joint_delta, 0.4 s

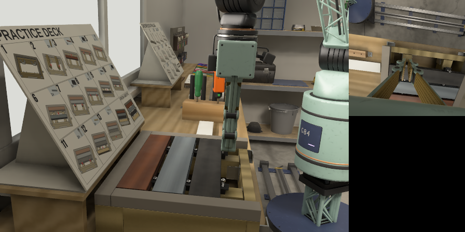R joints -28 42 88 0 50 58, 784 404 108, 0 0 -100, 49 87 0, 8. Torso joints 17. Base. Camera 1185 1057 388, -35 -89 -28, -93 36 3

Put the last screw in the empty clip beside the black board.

R500501502500497500515 B500500500
